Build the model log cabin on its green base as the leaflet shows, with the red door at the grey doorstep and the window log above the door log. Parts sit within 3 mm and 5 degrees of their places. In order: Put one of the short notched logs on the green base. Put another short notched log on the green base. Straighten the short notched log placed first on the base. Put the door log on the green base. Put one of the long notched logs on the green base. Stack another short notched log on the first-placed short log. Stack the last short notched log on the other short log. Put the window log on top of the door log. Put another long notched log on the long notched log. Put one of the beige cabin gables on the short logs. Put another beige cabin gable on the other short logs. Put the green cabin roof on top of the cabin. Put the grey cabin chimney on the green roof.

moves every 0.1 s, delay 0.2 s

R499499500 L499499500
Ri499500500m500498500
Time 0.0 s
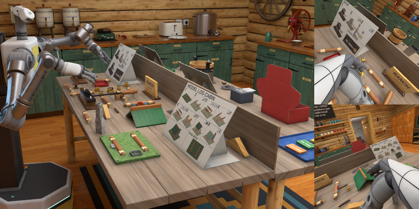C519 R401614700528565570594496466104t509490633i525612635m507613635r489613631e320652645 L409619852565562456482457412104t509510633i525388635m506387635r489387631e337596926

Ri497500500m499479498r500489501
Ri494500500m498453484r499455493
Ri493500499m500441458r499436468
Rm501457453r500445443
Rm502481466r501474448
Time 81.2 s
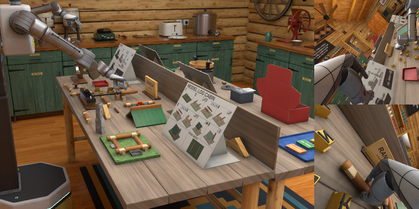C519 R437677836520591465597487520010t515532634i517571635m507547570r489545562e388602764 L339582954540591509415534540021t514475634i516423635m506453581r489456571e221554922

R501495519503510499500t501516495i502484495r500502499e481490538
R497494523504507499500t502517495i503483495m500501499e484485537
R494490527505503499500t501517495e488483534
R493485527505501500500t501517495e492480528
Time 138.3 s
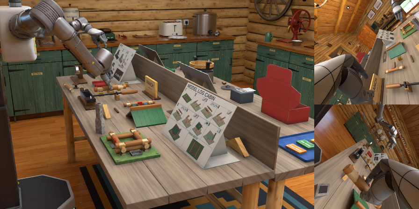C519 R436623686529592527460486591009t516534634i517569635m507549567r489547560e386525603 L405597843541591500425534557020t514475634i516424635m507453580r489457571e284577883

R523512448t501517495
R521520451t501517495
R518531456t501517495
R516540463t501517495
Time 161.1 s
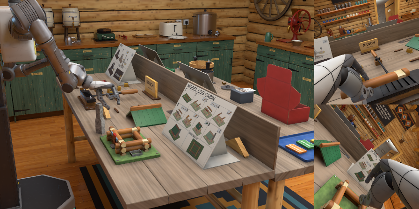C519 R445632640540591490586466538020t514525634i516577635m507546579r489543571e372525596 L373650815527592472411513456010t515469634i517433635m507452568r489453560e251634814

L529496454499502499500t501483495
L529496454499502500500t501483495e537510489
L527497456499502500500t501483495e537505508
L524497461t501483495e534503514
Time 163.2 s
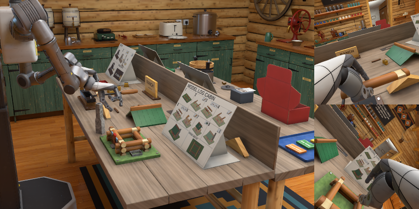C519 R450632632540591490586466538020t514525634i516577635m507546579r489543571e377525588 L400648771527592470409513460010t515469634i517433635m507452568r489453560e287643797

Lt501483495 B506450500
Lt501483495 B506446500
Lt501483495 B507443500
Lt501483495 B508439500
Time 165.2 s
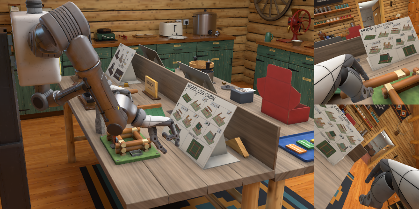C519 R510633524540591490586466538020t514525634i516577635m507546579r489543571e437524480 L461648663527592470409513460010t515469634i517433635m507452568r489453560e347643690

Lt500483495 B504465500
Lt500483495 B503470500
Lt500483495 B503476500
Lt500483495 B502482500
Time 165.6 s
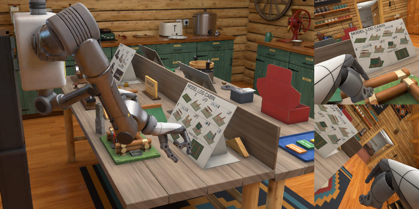C519 R518633510540591490586466538020t514525634i516577635m507546579r489543571e445524465 L468648650527592470409513460010t515469634i517433635m507452568r489453560e355643675

Lt500483495 B501488499
Lt500483495
Lt500483495
Lt500483495
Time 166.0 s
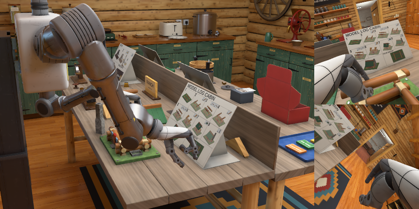C519 R523633501540591490586466538020t514525634i516577635m507546579r489543571e449524458 L473648641527592470409513460010t515469634i517433635m507452568r489453560e359643668

Lt500483495
Lt500483495
Lt500483495
Lt500483495
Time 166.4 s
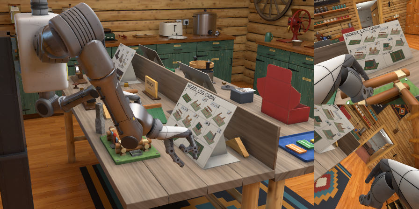C519 R522632502540591490586466538020t514525634i516577635m507546579r489543571e449524458 L473648641527592470409513460010t515469634i517433635m507452568r489453560e359643668

Lt500483495
Lt500483495
Lt500483495
Lt500483495
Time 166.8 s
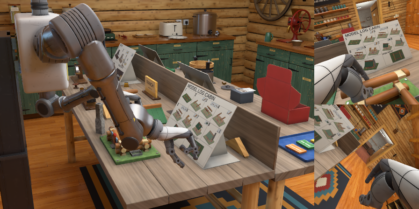C519 R523632501540591490586466538020t514525634i516577635m507546579r489543571e449524458 L473648641527592470409513460010t515469634i517433635m507452568r489453560e360643668

L499501500t500483495
L499505499t500483495
L499512499t500483495
L500519498t500483495
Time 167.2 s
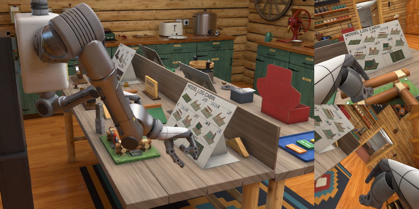C519 R522632501540591490586466538020t514525634i516577635m507546579r489543571e449524458 L473648641527592470409513460010t515469634i517433635m507452568r489453560e360643668

L500522498t500483495
L499518499t500483495
L499512500t500483495
L499506501t500483495
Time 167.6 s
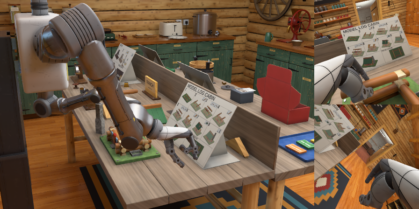C519 R522632501540591490586466538020t514525634i516577635m507546579r489543571e449524458 L474656640526592470409513460010t515469634i517433635m507452568r489453560e357643666

L499501501t500483495
Lt500483495
Lt500483495
L498499501499500500500t500483495
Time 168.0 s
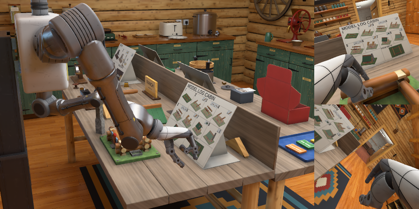C519 R522632501540591490586466538020t514525634i516577635m507546579r489543571e449524458 L474659640527592470409513460010t515469634i517433635m507452568r489453560e356643666

L498499501497501500500t500483495
L499499501495501501500t500483495
L499500502493500501500t500483495
L498501502494500501500t500483495
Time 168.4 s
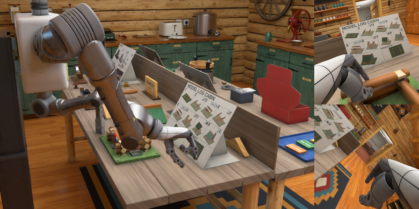C519 R522632501540591490586466538020t514525634i516577635m507546579r489543571e449524458 L473659640526591469409513460010t515469634i517433635m507452568r489453560e355643666

L498503502t500483495
L498504501499500500500t500483495
L499505500t500483495
L499504500t500483495
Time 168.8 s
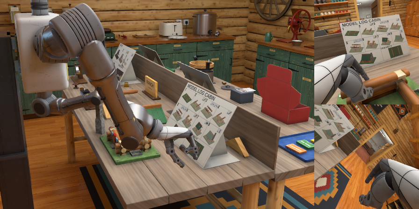C519 R523632501540591490586466538020t514525634i516577635m507546579r489543571e449524458 L473659640525589462409508460010t515469634i517433635m507452568r489453560e355643668

L499504500t500483495
L498505501t500483495
L498505501t500483495
L499504501t500483495
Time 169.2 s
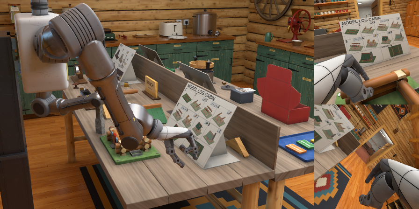C519 R522632501540591490586466538020t514525634i516577635m507546579r489543571e449524458 L473662640525589462409508460010t515469634i517433635m507452568r489453560e354643667

L499502500t500483495
Lt500483495
Lt500483495
Lt500483495
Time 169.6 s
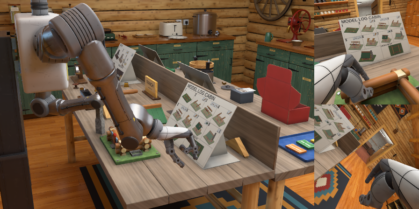C519 R522632501540591490586466538020t514525634i516577635m507546579r489543571e449524458 L473664640525589462409508460010t515469634i517433635m507452568r489453560e354643667

R501498500t500499500i500501500 Lt500489497i502509497
R508496500500502499500 Lt500498500i500502500
R519493499500504497500 L499498501t500501500i500499500
R532489497501507495500 L499497501
R543486496501509494500 L499494501t500501500i500500499
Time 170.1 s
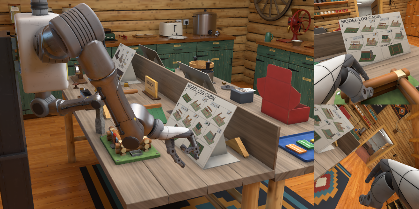C519 R524632501540591490586466537021t514525634i516578635m507547580r489543571e449525458 L473664640525589462409508460011t515469634i517432635m507452568r489453560e354643667

R549484495501511494500 L499488500t500501500i500499500
R552483495501512494500i500499500 L499479504t500502500i500498500e508499508
R553483494502513495500 L499470514501500500500t499505500i500493500m500501505r500502505e510498516
R554483495504513497500 L499464526503500499500r500501506e511497524
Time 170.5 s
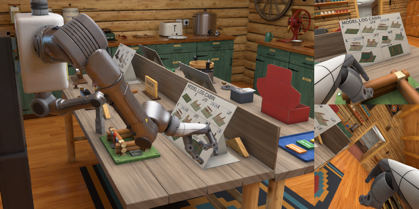C519 R541627499545588486588460526022t514524634i516578635m507547580r489543571e451532457 L473661640525589462409508460013t515470634i517432635m507452568r489453560e354643667

R554483496506514500500 L499464538504499498500t500503500i500495500m500501509r500501506e510495529
R553484497508514502500 L499466545504499498500m500500507r500501506
R550488501511512504500 L498468548504499498500m500500506
R543492506514510506500 L498468548505499498500r500501504
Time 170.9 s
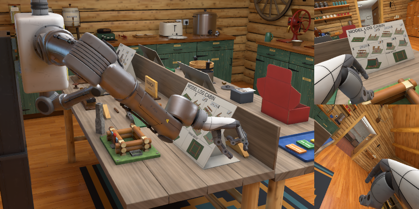C519 R563621496544588483590456507021t514524634i516577635m507547580r489543571e457543458 L473648649527590465409511459020t514475634i517425635m507453573r489455566e358641676

R536496512516506508500 L499467548505499497500m500500502
R529498518517503508500 L499467548505499497500
R523500524517500508500 L498468548505499498500
R519500529517498507500e522504517 L498468548505499498500
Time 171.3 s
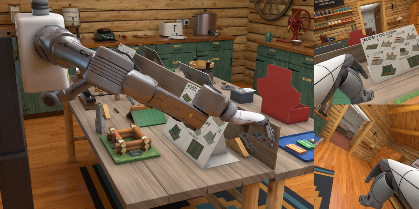C519 R582619499533594495593466487021t514524634i516577635m507547580r489543571e467551464 L473635669530591471410517459021t514475634i517424635m507453579r489456571e360636691

R516499533517496506500 L499468548505499497500
R513498536517494505500 L499467548505499497500
R510498538518493505500 L498468548505498497500
R509496539518492504500 L498468548505498497500
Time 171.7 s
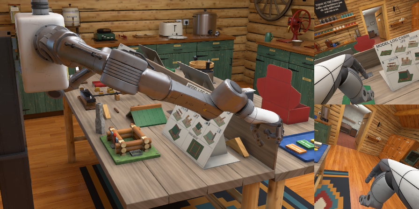C519 R590620511523595520597481483021t514524634i516577635m507547580r489543571e476552471 L474622689533592478411522459021t514475634i517424635m507453580r489456571e360628706

R507494541517492503500 L498468548505499498500
R506491542517491502500 L498468547505499498500
R505489543517491501500 L499470545504499497500
R503486544517491499500 L499474539504499497500
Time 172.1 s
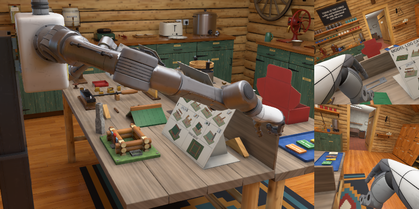C519 R594619528513588545599491490021t514524634i516577635m507547580r489543571e482552477 L473609709537592485413528459021t514475634i517424635m507453580r489456571e359618719

R501484544517490499500 L498481529503499498500
R501483543517490499500 L498488517502499499500
R500483541516490499500 L498494507
R500485535514492499500
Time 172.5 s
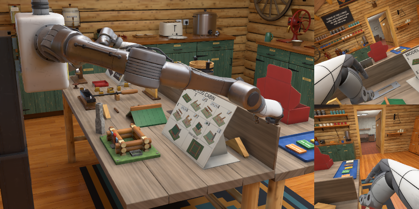C519 R596613547506575566600491501021t514524634i516577635m507547580r489543571e488554483 L474599725539591490414533460021t514475634i517424635m507453580r489456571e357609727

R500489526510494500500 L499499500
R499493517507496500500
hold
hold
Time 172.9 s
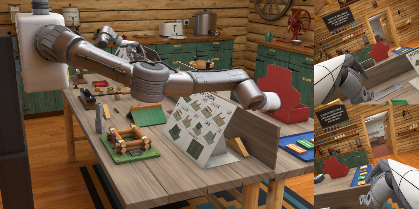C519 R597608562498561579599490511021t514524634i516577635m507547580r489543571e491565489 L474597727540591491415533460021t514475634i517424635m507453580r489456571e357608728

hold
hold
L499501500
R499503501e503503504 L499504500e501503502
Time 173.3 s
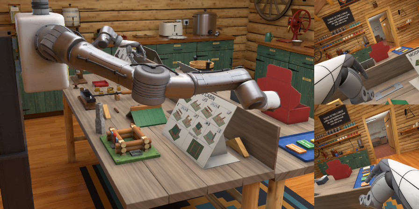C519 R597607564496558581599489512021t514524634i516577635m507547580r489543571e491566491 L474597727540591491415533460021t514475634i517424635m507453580r489456571e357608728

R499508501e503509504 L499509500e501509503
R499514500e503516503 L499515500e502515502
R499519500e502521503 L499520500e502520500
R499524500e502525504 L498525500e500524498
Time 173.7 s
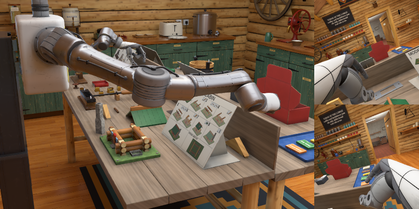C519 R597609564496558581599489512021t514524634i516577635m507547580r489543571e492568491 L474600727540591491415533460021t514475634i517424635m507453580r489456571e357610728

R498526500e502527504 L498526500e500525498
R498523500e502525503 L499523500e502524499
R498522500e502525504 L499522500e502523499
R498520500e502523504 L499521500e502521500
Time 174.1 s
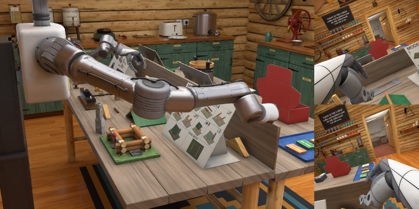C519 R597618564496558581599489512021t514524634i516577635m507547580r489543571e492577491 L474609727540591491415533460021t514475634i517424635m507453580r489456571e356619727

R498519500e502522503 L498520500e502520501
R499519500e502522503 L498520500e502521501
R499521500e502523504 L499521500e502522500
R499520500e502523504 L499520500e502521500
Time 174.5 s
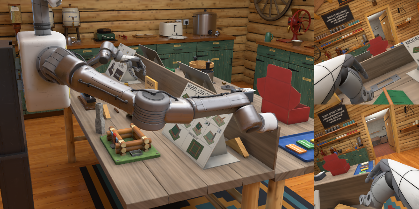C519 R597628564496558581599489512021t514524634i516577635m507547580r489543571e492586491 L474619727540591491415533460021t514475634i517424635m507453580r489456571e356628727

R499518500e502521503 L499519500e502520501
R498518500e502522503 L498519500e502521501
R498519500e502522503 L499520500e502522501
R498521500e502524503 L499521500e502522500
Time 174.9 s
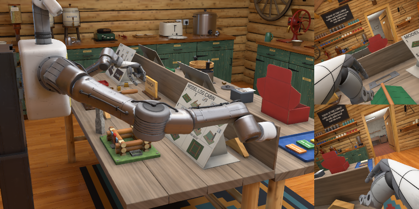C519 R597636564496558581599489512021t514524634i516577635m507547580r489543571e492595491 L474627727540591491415533460021t514475634i517424635m507453580r489456571e356636727

R499520500e502523503 L499521500e502521500
R499519500e502522503 L499520500e502521500
R499519500e502522503 L499519500e502521501
R499520500e502522503 L499520500e502521501
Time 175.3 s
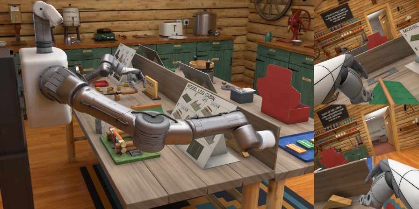C519 R597646564496558581599489512021t514524634i516577635m507547580r489543571e492603491 L474637727540591491415533460021t514475634i517424635m507453580r489456571e356645727

R499518500e502521502 L499518500e502520502
R499512500e502518501 L499514500e504518503
R498506500 L498507500e503511502
hold
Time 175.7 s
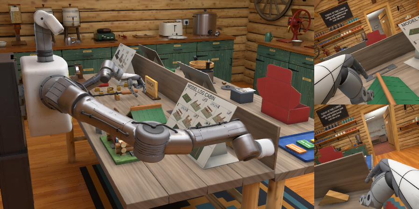C519 R597654564496558581599489512021t514524634i516577635m507547580r489543571e492612491 L474645727540591491415533460021t514475634i517424635m507453580r489456571e356654728

R498498500500500500500
L499500500
R499500500
hold
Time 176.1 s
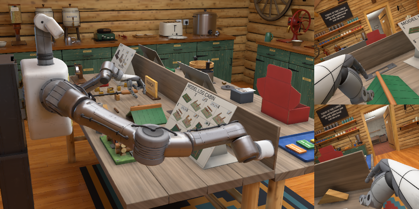C519 R597655564496558581599489512021t514524634i516577635m507547580r489543571e492614491 L473646727540591491415533460021t514475634i517424635m507453580r489456571e357656728

R499500502
R500502507501500500500
R501507514502500500500
R502512522504500501500
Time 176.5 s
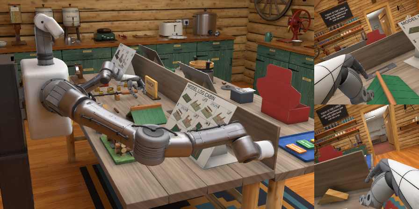C519 R597655564496558581599489512021t514524634i516577635m507547580r489543571e492614491 L473646727540591491415533460021t514475634i517424635m507453580r489456571e357656728

R503516530505500501500
R504520537506499501500
R503522541505500501500
R501522541504500501500
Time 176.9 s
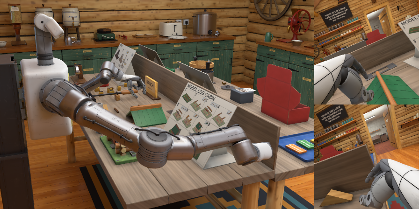C519 R598661575495553585599490512021t514524634i516577635m507547580r489543571e494620497 L473646727540591491415533460021t514475634i517424635m507453580r489456571e357656728

R499518538503500500500
R497515533e506510525
R496511527
R497507519
